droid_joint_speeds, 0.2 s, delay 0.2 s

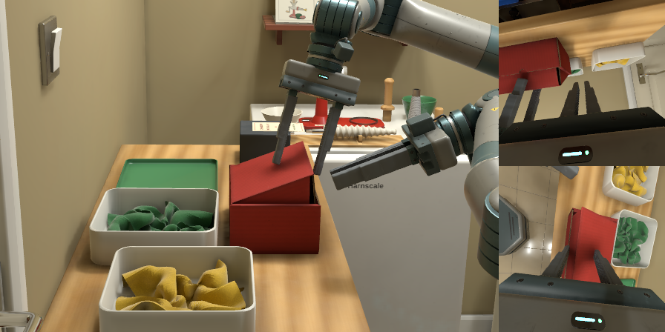R joints 109 41 -96 108 -85 74 -17, 638 -147 123, 29 22 -93, 96 -13 26, 61. L joints 83 22 -80 137 21 -110 87, 607 20 149, 92 -13 -38, 14 99 0, 14. Torso joints 613. Base. Camera 936 1189 544, -15 -94 -30, -99 15 1

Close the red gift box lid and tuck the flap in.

[-0.15, -0.11, 0.06, -0.48, 0.47, 0.28, -0.28, 0.52, 0.00, 0.00, 0.00, 0.00, 0.00, 0.00, 0.00, 0.89, 0.000, 0.000, 0.000, 0.00]
